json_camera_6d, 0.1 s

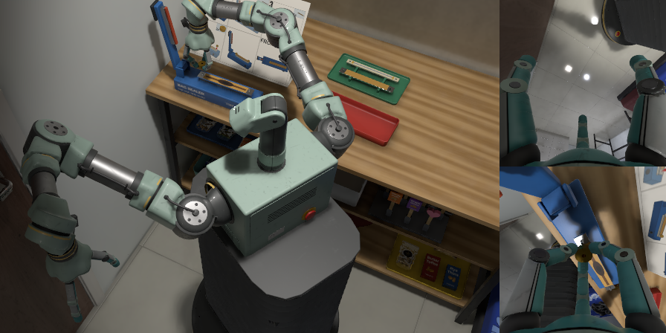R -163 -347 1843, -1 60 80, 99 -8 7, 21, tips 0 -18 146, 17 9 147, -16 10 146. L -376 257 1219, -1 59 80, 82 -45 34, 142, tips 0 82 147, 71 -41 147, -71 -41 147. Camera 2187, 1 -59 -80
{"right": {"position": [-0.163, -0.347, 1.843], "rotation": [-0.110, -0.799, 0.592, 0.994, -0.082, 0.074], "gripper": 0.021, "thumb": [0.000, -0.018, 0.146], "index": [0.017, 0.009, 0.147], "middle": [-0.016, 0.010, 0.146]}, "left": {"position": [-0.376, 0.257, 1.219], "rotation": [-0.567, -0.665, 0.487, 0.824, -0.452, 0.341], "gripper": 0.142, "thumb": [0.000, 0.082, 0.147], "index": [0.071, -0.041, 0.147], "middle": [-0.071, -0.041, 0.147]}}

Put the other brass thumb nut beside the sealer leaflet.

{"right": {"position": [-0.162, -0.359, 1.827], "rotation": [-0.108, -0.799, 0.592, 0.994, -0.081, 0.072], "gripper": 0.006, "thumb": [0.000, -0.008, 0.141], "index": [0.003, 0.000, 0.138], "middle": [-0.002, 0.004, 0.139]}, "left": {"position": [-0.376, 0.257, 1.219], "rotation": [-0.568, -0.664, 0.487, 0.823, -0.453, 0.342], "gripper": 0.142, "thumb": [0.000, 0.082, 0.147], "index": [0.071, -0.041, 0.147], "middle": [-0.071, -0.041, 0.147]}}
